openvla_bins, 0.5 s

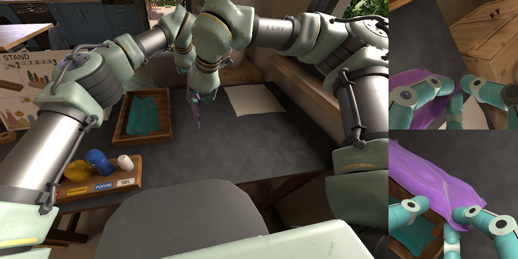R 14 -103 489, -12 38 92, 13 92 -36, 20, tips 0 -37 147, 8 3 146, -8 3 146. L -29 -268 633, 4 9 99, -23 -97 10, 7, tips 0 17 147, 8 -3 146, -8 -3 146. Base. Head -10 48. Camera 478, 0 -66 -75

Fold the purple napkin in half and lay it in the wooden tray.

128 128 128 128 128 128 9 128 128 128 128 128 128 128 128 128 127 127 128 128 128 128 0 128 128 128 128 128 128 128 128 128 128 128 128 128 128
